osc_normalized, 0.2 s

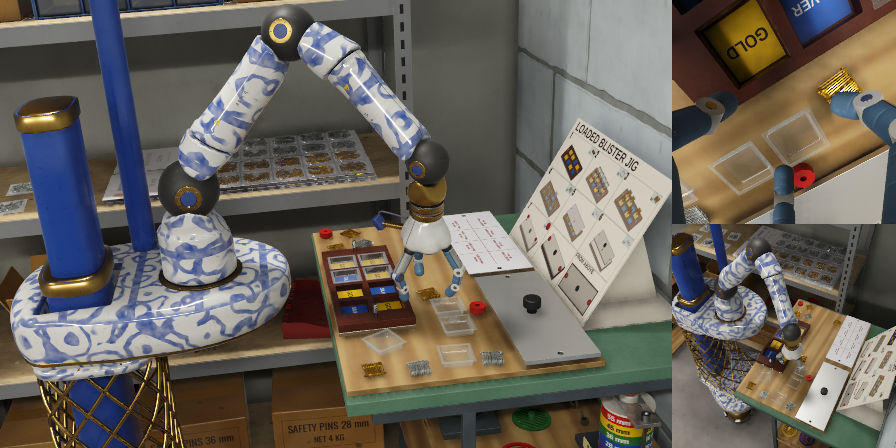R 470 -113 73, -1 15 -99, 87 49 6, 78, tips 0 -47 146, 40 24 146, -41 23 146. Base. Camera 195 -1430 766, 8 92 -39, 99 -12 -6

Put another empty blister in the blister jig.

[0.149, -0.182, -0.015, 0.041, 0.001, 0.004, -0.10, 0.000, 0.000, 0.000, 0.000, 0.000, 0.000, 0.000, 0.000, 0.000, 0.000, 0.000, 0.000]
